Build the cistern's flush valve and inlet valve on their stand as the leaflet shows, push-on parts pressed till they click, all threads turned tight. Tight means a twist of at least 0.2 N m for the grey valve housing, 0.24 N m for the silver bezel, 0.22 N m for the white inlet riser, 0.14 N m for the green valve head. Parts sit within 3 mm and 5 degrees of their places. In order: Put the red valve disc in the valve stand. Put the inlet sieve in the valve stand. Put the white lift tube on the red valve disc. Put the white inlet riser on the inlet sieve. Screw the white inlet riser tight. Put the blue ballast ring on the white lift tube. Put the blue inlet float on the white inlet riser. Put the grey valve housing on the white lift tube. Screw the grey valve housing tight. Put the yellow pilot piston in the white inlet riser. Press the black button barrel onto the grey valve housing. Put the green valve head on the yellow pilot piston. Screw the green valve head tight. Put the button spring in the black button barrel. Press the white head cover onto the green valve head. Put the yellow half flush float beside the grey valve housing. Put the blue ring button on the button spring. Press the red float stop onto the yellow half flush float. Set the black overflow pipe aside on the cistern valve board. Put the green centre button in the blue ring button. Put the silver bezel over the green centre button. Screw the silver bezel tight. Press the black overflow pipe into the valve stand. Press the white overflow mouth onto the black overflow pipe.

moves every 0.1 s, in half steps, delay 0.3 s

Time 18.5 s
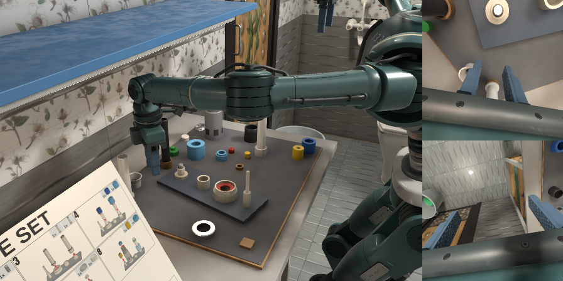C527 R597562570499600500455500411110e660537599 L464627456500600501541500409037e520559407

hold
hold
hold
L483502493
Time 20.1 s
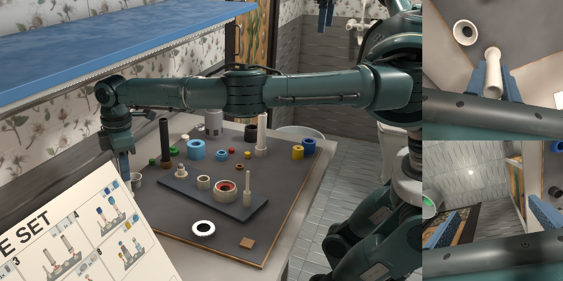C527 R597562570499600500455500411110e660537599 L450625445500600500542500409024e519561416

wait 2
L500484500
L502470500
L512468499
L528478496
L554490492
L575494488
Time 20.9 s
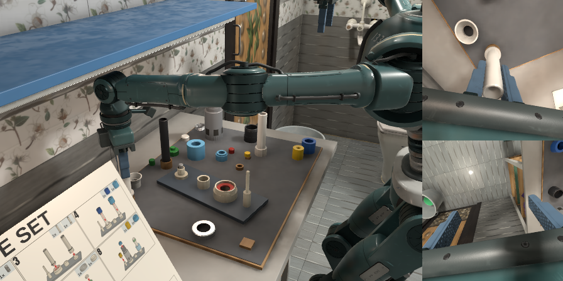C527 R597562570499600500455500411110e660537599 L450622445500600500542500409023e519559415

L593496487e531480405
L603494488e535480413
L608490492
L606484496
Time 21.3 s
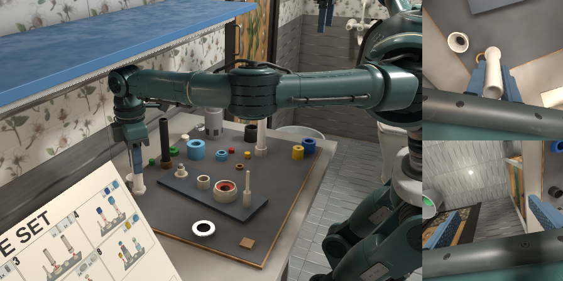C527 R597562570499600500455500411110e660537599 L460619444499600500542500409023e522556401

L604478500
L603474504
L599476508
L593480511
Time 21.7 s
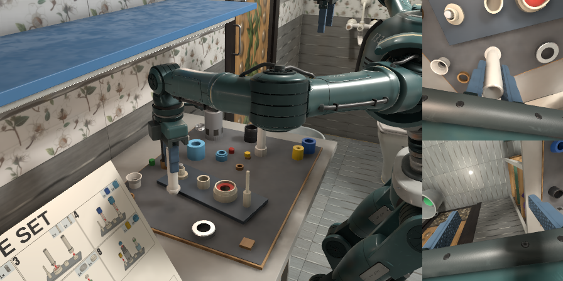C527 R597562570499600500455500411110e660537599 L482616442499600500542501409023e530553383

L577490512
L557498510
L531500508
hold
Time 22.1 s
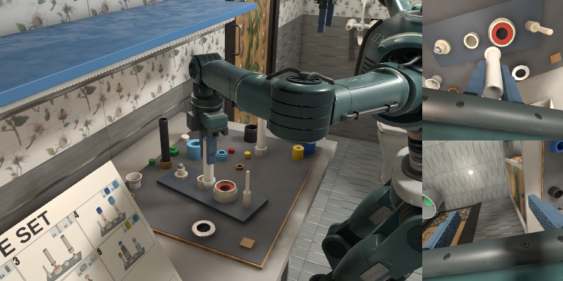C527 R597562570499600500455500411110e660537599 L504612443499600500542501409023e536553375

L500500502500502500500
hold
L500502500
L500508500
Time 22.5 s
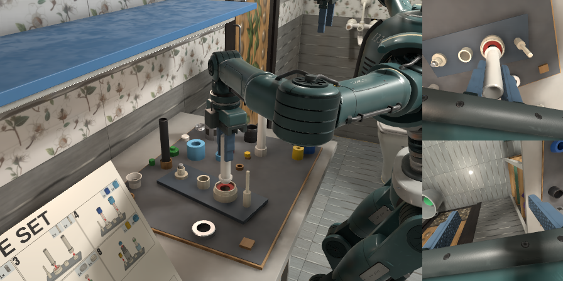C527 R597562570499600500455500411110e660537599 L511611445500600500542500409023e537553373

L500518500
L500522500500500502500
L500524500
L498524498e500498500
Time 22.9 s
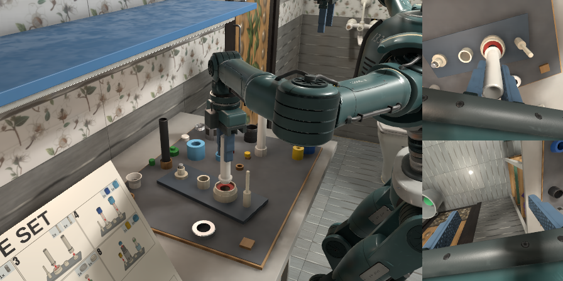C527 R597562570499600500455500411110e660537599 L511612445499600500541501409023e537553374

L500522498
L500512500
hold
hold
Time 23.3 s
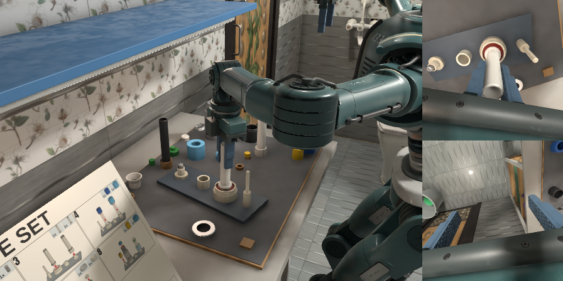C527 R597562570499600500455500411110e660537599 L511617445499600500541501409023e537554374

L500500500500500500510
L500500500500500500509
hold
hold
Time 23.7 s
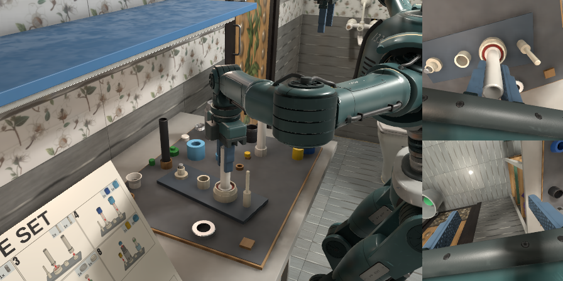C527 R597562570499600500455500411110e660537599 L511619445499600500541501409023e537554374

L506500504
L523498512
L542494523500496500500
L557490532500490500500
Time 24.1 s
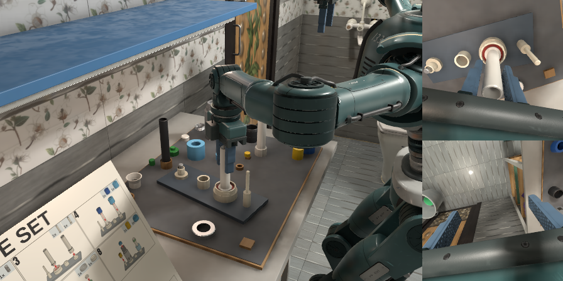C527 R597562570499600500455500411110e660537599 L511619445499600500541501409032e537554374

L562488543500478500507
L559486556500464500500
L554484570500452498500
L549482582500440498500e456470582
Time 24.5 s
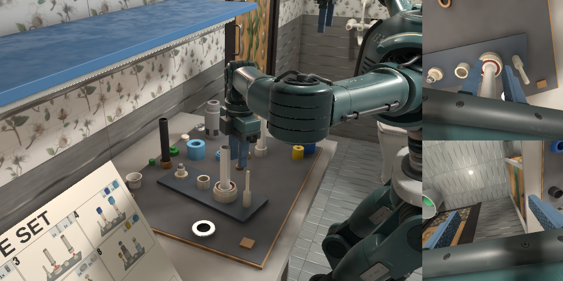C527 R597562570499600500455500411110e660537599 L521617450498600500546501411032e535553375

L545480589500430500500e457470596
L541480591500424500500e464474601
L535480593502422500500e472478601
L530480596502424500500e480478604
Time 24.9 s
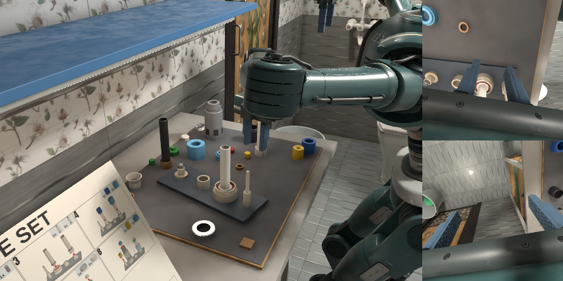C527 R597562570499600501455500411110e660537599 L532614465499600499576500435039e528549389

L522480599502430500500e488480601
L514482597502438500500e495482595
L507484586502452500500e502484582
L501488564502468500500
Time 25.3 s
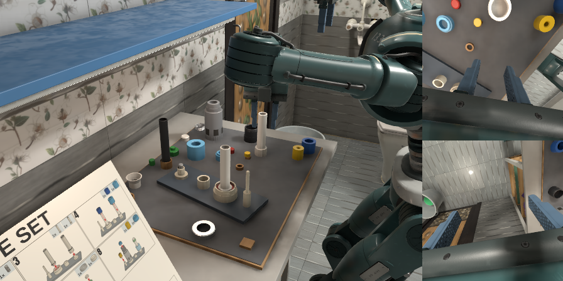C527 R597562570499600501455500411110e660537599 L539609485499600499599500484039e521544411

L499494540502482500500
L499498518
hold
hold
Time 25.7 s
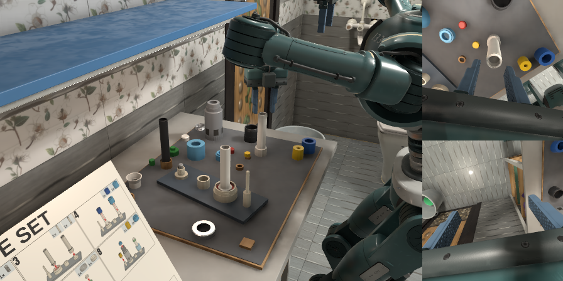C527 R597562571499600500455500411110e660537599 L541606502500600500599500515039e521541429

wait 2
L500518498
L500538498
L500554498
L500560500
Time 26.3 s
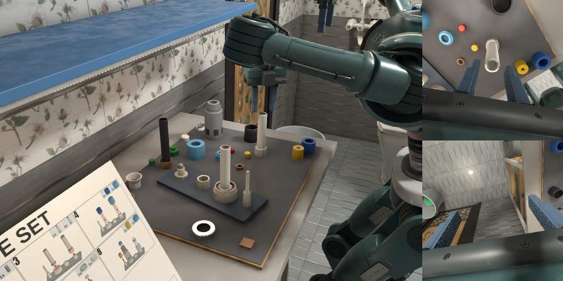C527 R597562570499600500455500411110e660537599 L541606503500600500599500517039e521541431

L500562500
L498560500
L500552500
L500540500
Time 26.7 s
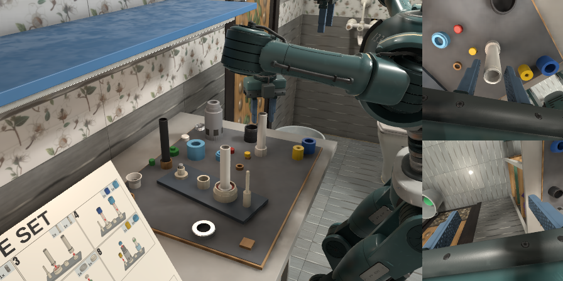C527 R597562570499600500455500411110e660537599 L541616503500600500599500517039e520546432

L500522500500500500500
hold
hold
L500500500500500500478
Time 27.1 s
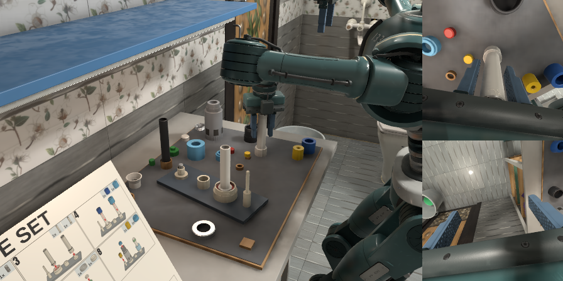C527 R597562570499600500455500411110e660537599 L541627503500600500599500517039e520552433

hold
hold
hold
hold
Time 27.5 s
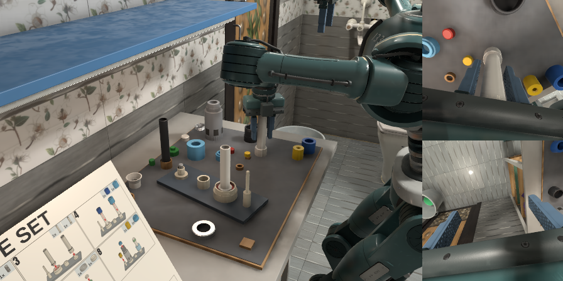C527 R597562570499600500455500411110e660537599 L541628503500600500599500516038e520552433

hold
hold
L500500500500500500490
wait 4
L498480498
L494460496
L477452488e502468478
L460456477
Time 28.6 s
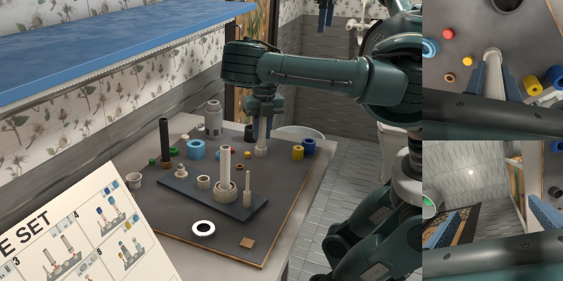C527 R597562570499600500455500411110e660537599 L541628503500600500599500516025e520552433

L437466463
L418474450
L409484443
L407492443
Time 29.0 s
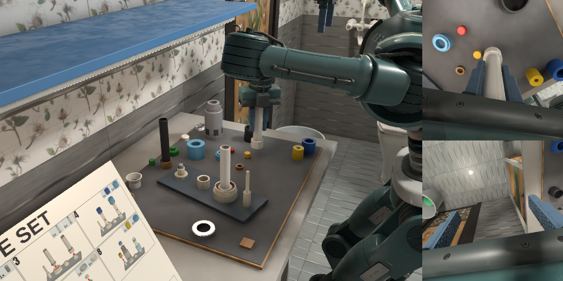C527 R597562571499600500455500411110e660537599 L536620500500600500599500516026e520547428

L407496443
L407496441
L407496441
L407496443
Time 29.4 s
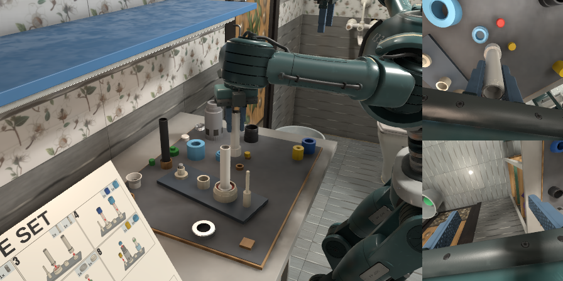C527 R597562570499600500455500411110e660537599 L518616489500600501599500516025e520547415

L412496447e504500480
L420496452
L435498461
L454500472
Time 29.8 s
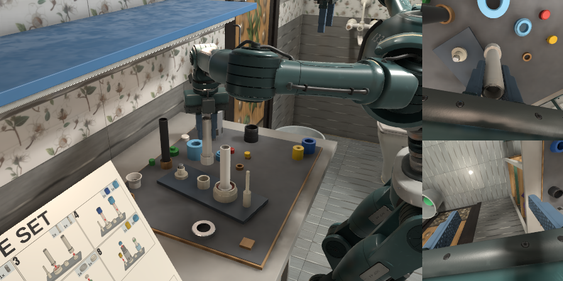C527 R597562570499600500455500411110e660537599 L498615477500600500599500516025e521549406

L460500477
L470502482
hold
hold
